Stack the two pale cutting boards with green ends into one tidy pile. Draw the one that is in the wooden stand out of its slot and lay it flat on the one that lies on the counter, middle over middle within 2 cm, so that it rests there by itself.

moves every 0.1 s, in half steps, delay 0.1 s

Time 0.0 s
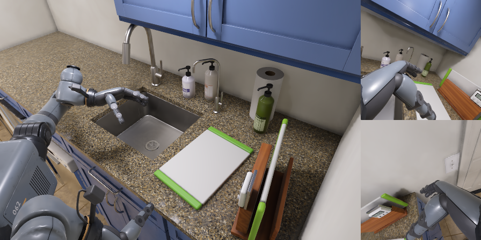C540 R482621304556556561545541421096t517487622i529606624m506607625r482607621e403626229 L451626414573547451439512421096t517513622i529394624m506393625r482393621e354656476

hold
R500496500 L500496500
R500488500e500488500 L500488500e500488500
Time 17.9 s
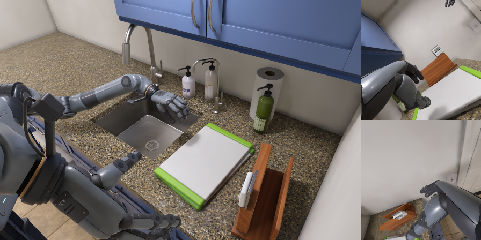C540 R482580304556556561545541421096t517487622i529606623m506607625r482607621e403586229 L487648430547581465436559549049t517486624i527421625m506420625r484420621e366648461

L500468500504500507500t500515500i501485500m500485500r499485500
L500490500t500517500i502484500m500483500r498483499
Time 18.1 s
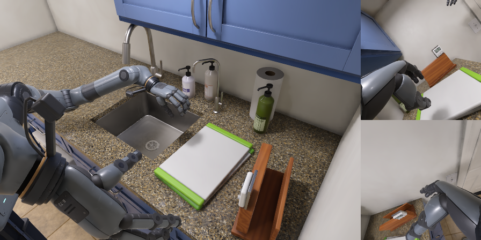C540 R482580304556556561545541421096t517487622i529606624m506607625r482607621e403586229 L487644430544583466434555551057t517490624i527416625m506417625r484416622e367646463

Lt500517498i502484499m500483500r498483499
Lt500512498m500487500
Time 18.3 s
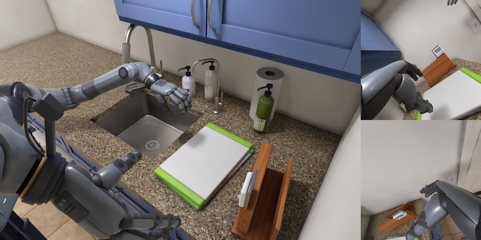C540 R482580304556556561545541421096t517487622i529606624m506607625r482607621e403586229 L487642430543584467433554551086t516504624i528402625m506403625r483402621e368645463

Li501495499
Lr500498500
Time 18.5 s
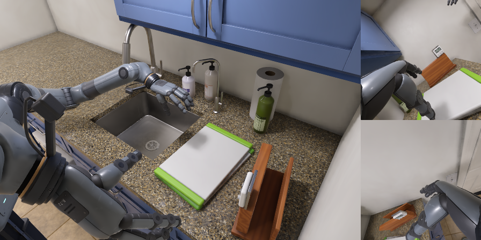C540 R482580304556556561545541421096t517487622i529606624m506607625r482607621e403586229 L487642430543584467433554551096t516512622i529395624m506394625r482395621e368645463

hold
L501502499r500499500
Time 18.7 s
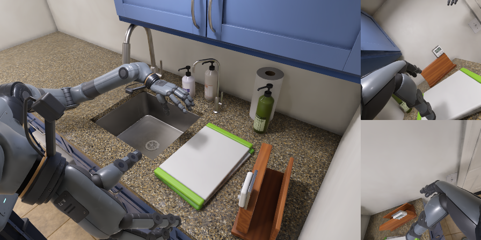C540 R482580304556556561545541421096t517487622i529606624m506607625r482607621e403586229 L487642430543584467433554551096t516513622i529394624m506393625r482394621e368645463

hold
hold
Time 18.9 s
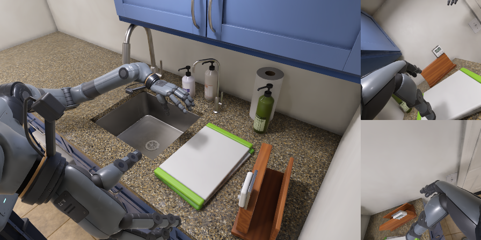C540 R482580304556556561545541421096t517487622i529606624m506607625r482607621e403586229 L487643430543584467433554551096t516513622i529394624m506393625r482393621e368645463

hold
hold
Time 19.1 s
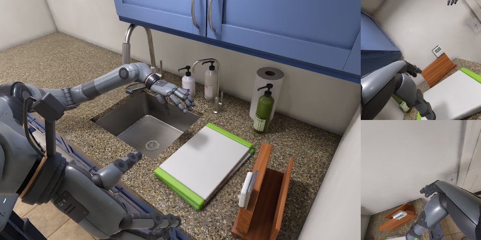C540 R482580304556556561545541421096t517487622i529606624m506607625r482607621e403586229 L487643430543584467433554551096t516513622i529394624m506393625r482393621e368645463

hold
hold
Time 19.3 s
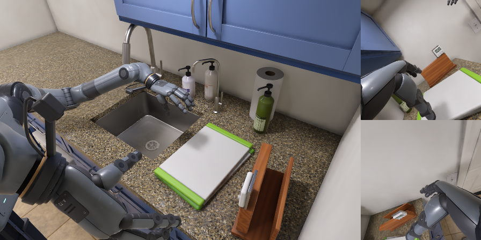C540 R482580304556556561545541421096t517487622i529606624m506607625r482607621e403586229 L487643430543584467433554551096t516513622i529394624m506393625r482393621e368645463

hold
hold
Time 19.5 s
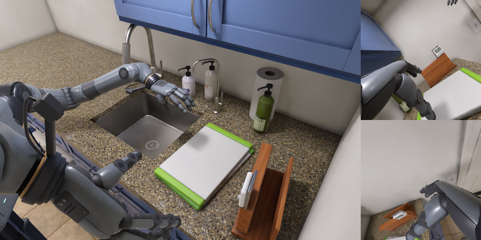C540 R482580304556556561545541421096t517487622i529606624m506607625r482607621e403586229 L487643430543584467433554551096t516513622i529394624m506393625r482393621e368645463

hold
hold
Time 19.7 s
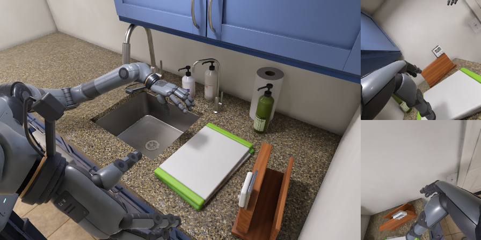C540 R482580304556556561545541421096t517487622i529606624m506607625r482607621e403586229 L487643430543584467433554551096t516513622i529394624m506393625r482393621e368645463

done
